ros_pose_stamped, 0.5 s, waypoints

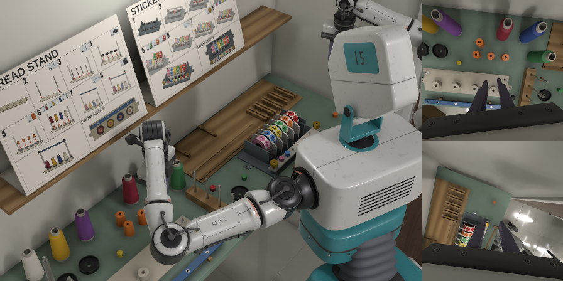R 506 -260 240, 0 0 -100, -81 -58 0, 36. L 312 475 136, 0 -1 -100, 61 -79 1, 26. Base. Camera -810 832 1382, 68 -32 -66, -44 -90 -2
right_pose: {position: {x: 0.5065, y: -0.2595, z: 0.2404}, orientation: {x: -0.889, y: 0.457, z: 0.000, w: 0.001}}
right_gripper: {position: 0.0363}
left_pose: {position: {x: 0.3118, y: 0.4747, z: 0.1363}, orientation: {x: 0.946, y: 0.324, z: 0.000, w: 0.003}}
left_gripper: {position: 0.0265}
base: {forward: 0.0000, left: 0.0000, turn_left: 0.000}

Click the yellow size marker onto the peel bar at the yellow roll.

right_pose: {position: {x: 0.5064, y: -0.2595, z: 0.2404}, orientation: {x: -0.889, y: 0.457, z: 0.000, w: 0.000}}
left_pose: {position: {x: 0.2867, y: 0.6212, z: 0.0576}, orientation: {x: 0.830, y: 0.558, z: 0.000, w: 0.000}}
base: {forward: 0.0000, left: -0.0001, turn_left: 0.000}
